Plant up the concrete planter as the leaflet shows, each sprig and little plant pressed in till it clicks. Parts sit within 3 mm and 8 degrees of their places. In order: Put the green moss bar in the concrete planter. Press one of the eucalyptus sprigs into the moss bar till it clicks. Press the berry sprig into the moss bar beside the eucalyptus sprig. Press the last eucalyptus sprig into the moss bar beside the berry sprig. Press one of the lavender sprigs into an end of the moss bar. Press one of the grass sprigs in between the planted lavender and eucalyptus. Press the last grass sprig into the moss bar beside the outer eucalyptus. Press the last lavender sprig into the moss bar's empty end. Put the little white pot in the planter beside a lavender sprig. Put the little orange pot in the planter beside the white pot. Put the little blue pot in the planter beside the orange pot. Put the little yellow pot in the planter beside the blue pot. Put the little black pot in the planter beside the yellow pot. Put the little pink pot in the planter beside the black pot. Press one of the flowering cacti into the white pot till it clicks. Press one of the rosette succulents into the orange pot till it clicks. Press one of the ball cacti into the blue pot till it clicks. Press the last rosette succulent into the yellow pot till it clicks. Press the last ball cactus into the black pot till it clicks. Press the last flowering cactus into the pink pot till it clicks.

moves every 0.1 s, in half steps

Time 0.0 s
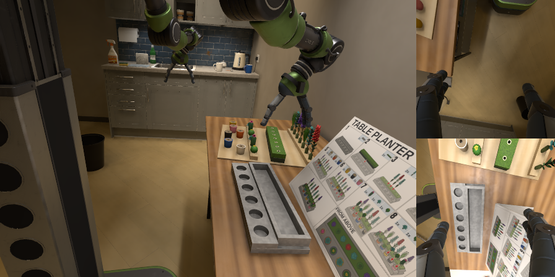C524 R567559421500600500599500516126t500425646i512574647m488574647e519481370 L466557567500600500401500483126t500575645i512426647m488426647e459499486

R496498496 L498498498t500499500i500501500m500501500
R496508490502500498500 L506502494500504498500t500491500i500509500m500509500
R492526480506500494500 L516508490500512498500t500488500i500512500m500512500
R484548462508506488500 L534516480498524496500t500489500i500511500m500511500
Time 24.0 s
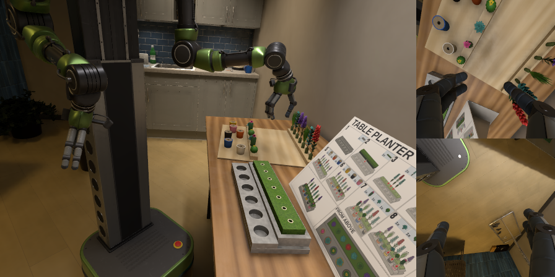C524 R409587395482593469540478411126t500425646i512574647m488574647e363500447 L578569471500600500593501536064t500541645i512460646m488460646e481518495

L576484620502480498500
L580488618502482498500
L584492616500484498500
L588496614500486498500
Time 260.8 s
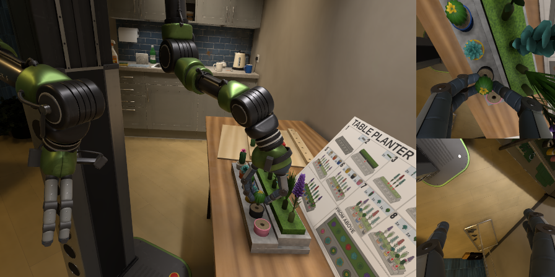C524 R430587335490593465561478424126t500425646i512574647m488574647e373500374 L540593368494600503590507457019t500518644i512482646m488482646e478517442

L498512502
L498514502
L498514500
L500514502
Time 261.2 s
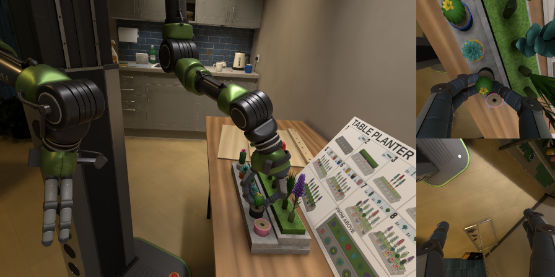C524 R430587335490593465561478424126t500425646i512574647m488574647e373500374 L540596368494600503590507457019t500518644i512482646m488482646e478517441

L500514502
L500514502
L500514500
L500514500
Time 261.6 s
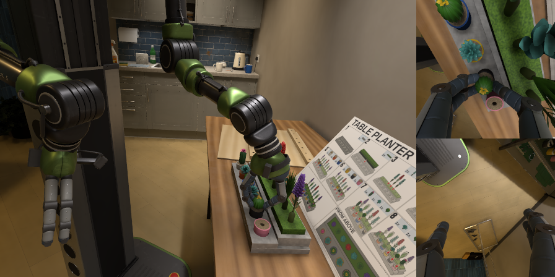C524 R430587335490593465561478424126t500425646i512574647m488574647e373500374 L540598368494600503590507457019t500518644i512482646m488482646e479517441

L498514502
L498516502
L498520502
L498524504
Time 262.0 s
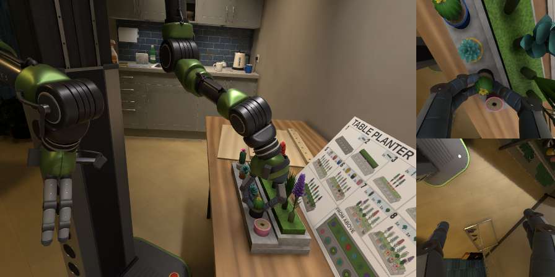C524 R430587335491593465561478424126t500425646i512574647m488574647e373500374 L540599367495600503590506457018t500517644i512482646m488482645e479517440

L500500500
L500498502t500481492i500518495m500516495
hold
hold
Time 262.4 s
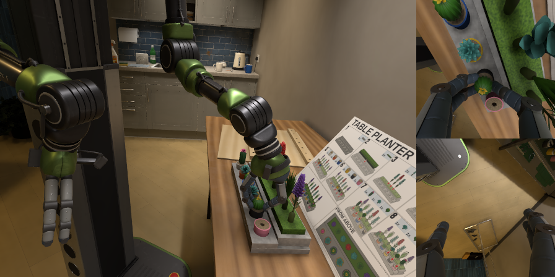C524 R430587335490593465561478424126t500425646i512574647m488574647e373501374 L540599367494600503590507457019t500517643i512481646m488481646e479517440

hold
hold
L498500504t500486495i500513496m500512496
L498498504t500496499i500504499m500504499
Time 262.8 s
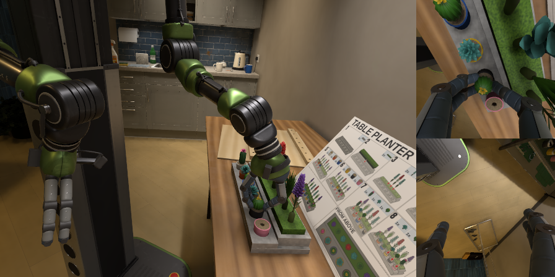C524 R430587335491593465561478424126t500425646i512574647m488574647e373500374 L540599368494600503590507457019t500517644i512481647m488481646e479517440

Lt500501500i500499500m500499500
L498496502t500502500i500498500m500498500
L498486502t500503500i500497500m500497500
L498472500t500504500i500495500m500496500
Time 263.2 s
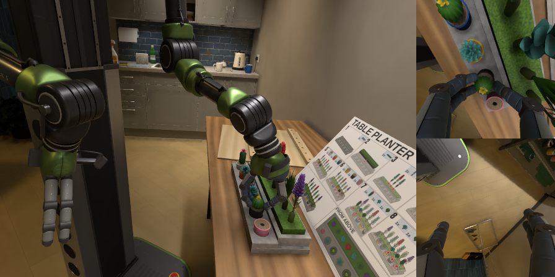C524 R430587335490593465561478424126t500425646i512574647m488574647e373500374 L540597368494600503590507457026t500521644i512478647m488478646e479517441

L500454500t500506501i500495500m500495500
L500438500
L500412502500500498500t500504501
L498388502
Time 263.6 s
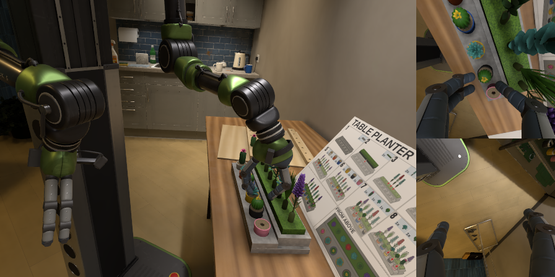C524 R430587335490593465561478424126t500425646i512574647m488574647e373500374 L540587368495600503590506457035t500526645i512474647m488474646e477517443

L500372508498498498500t500502500
L502366520498496498500
L506374546498490498500t500501500
L510388572500482498500
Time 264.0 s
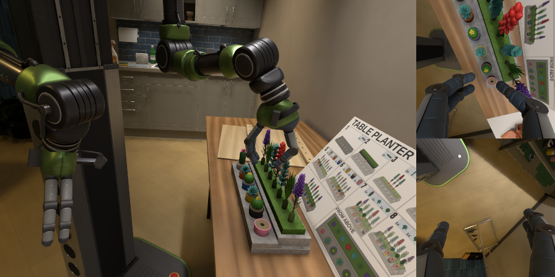C524 R430587335490593466561478424126t500425646i512574647m488574647e373500374 L540566372496600501592504460037t500527645i512473647m488474646e475518446

L514408598500474498500
L516426616502468498500
L519444630502462498500
L521458636502458496500
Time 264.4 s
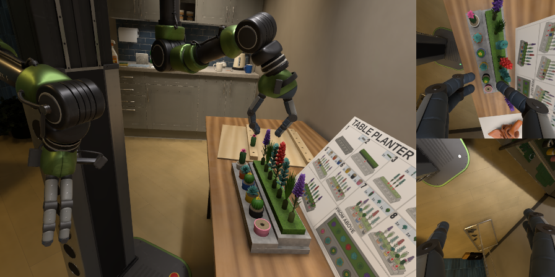C524 R430587335490593465561478424126t500425646i512574647m488574647e373500374 L543554390497600501597503477037t500527645i512473647m488474646e470518453

L521474638502456496500
L523484638500454496500
L521498636500452498500
L521508634500452498500
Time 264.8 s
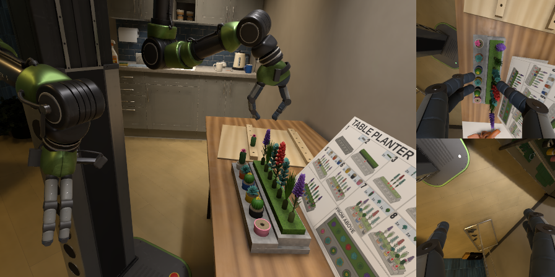C524 R430587335491593465561478424126t500425646i512574647m488574647e373500374 L546551410499600500600501500037t500527645i512473647m488474646e461517458

L521520630502452498500
L520532628502450498500
L520542624502450498500
L520552622502450500500
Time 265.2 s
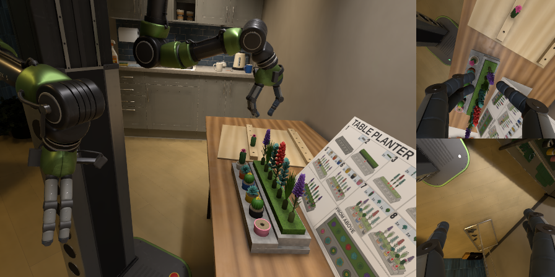C524 R430587335491593465561478424126t500425646i512574647m488574647e373500374 L550556433499600499595501530037t500527645i512473647m488474646e455516457

L520562622502452500500
L520570620502452500500
L518578620502452500500
L518582618502454498500
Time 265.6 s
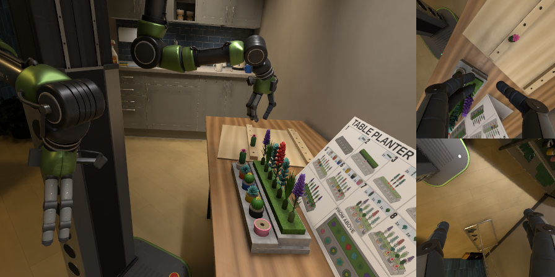C524 R430587335491593465561478424126t500425646i512574647m488574647e373500374 L553567452499600499584501554037t500527645i512473647m488474646e453516453

L518586616502454498500
L518586616502456498500
L518586614502458500500
L516582608502462500500
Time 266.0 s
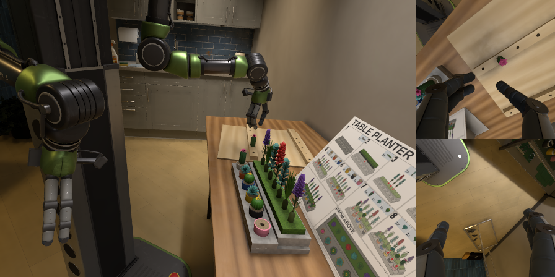C524 R430587335491593465561478424126t500425646i512574647m488574647e373500374 L556580470499600499569501573037t500527645i512473647m488474646e458517449

L514568590502468500500
L510552568504476500500
L506532542
hold
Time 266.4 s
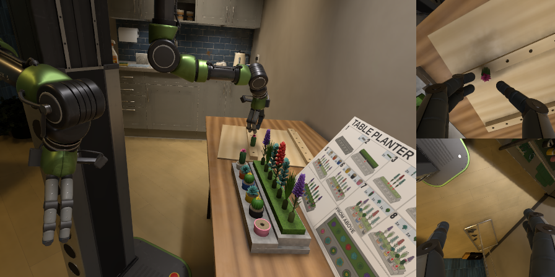C524 R430587335490593465561478424126t500425646i512574647m488574647e373500374 L558588481499600500559501581037t500527645i512473647m488474646e465518449

hold
hold
hold
L500520498t500497500i500503499m500503500
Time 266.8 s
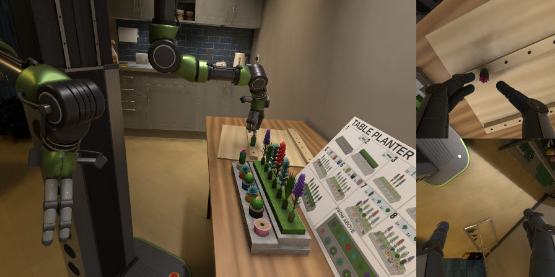C524 R430587335490593465561478424126t500425646i512574647m488574647e373500374 L558589481499600500559500581037t500527645i512473647m488474646e465518449

L500540496t500496499i500504499
L502560496500498498500t500498500i500503500
L500570496t500496499i500504499m500503499
L500568498t500501500i500499500m500500501
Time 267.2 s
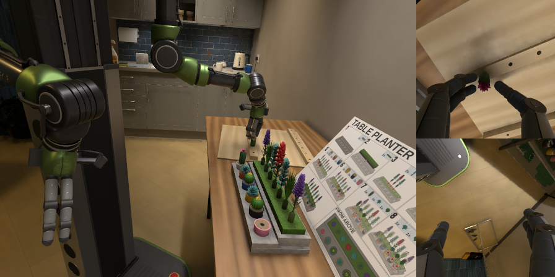C524 R430587335490593465561478424126t500425646i512574647m488574647e373500374 L558597481500600500558500581030t500524645i512477646m488477646e467518449

L498558498t500500501i500499500m500500501
L498538500t500501501i500499501
hold
L500506500
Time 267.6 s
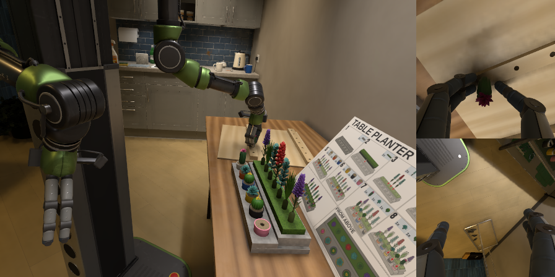C524 R430587335490593465561478424126t500425646i512574647m488574647e373500374 L558605481500600500558500582031t500524645i512476647m488477647e469518450

Lm500500499
hold
hold
Lt500495500i500506500m500505500
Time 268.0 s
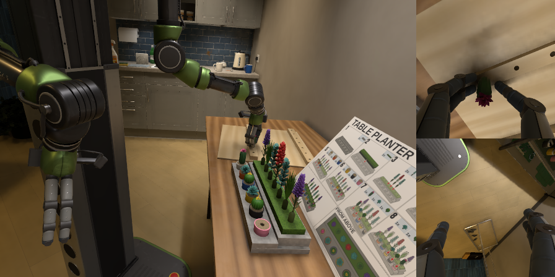C524 R430587335490593465561478424126t500425646i512574647m488574647e373500374 L558605481500600500558500582031t500524645i512477647m488477646e469518450

Lm500504500
Lt500495500i500506500m500504500
Lt500495500i500506500m500504500
Lt500495500i500506500m500504500
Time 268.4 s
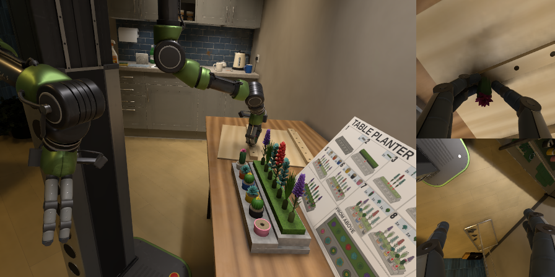C524 R430587335490593465561478424126t500425646i512574647m488574647e373500374 L558605481500600500558500582019t500519645i512483647m488481646e469518450

Lt500495500i500506500m500504500
Lt500497500i500503500m500504500
Lt500501500i500501499m500504500
Lm500505500
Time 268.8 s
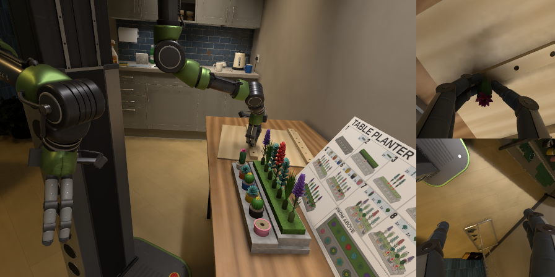C524 R430587335490593465561478424126t500425646i512574647m488574647e373500374 L558605481500600500558500582014t500517646i512486647m488486647e469518450

Lt500490496i500509497m500505498
Lt500481492i500514495m500509496
Lt500481492i500514495m500510495
L498494500m500511495
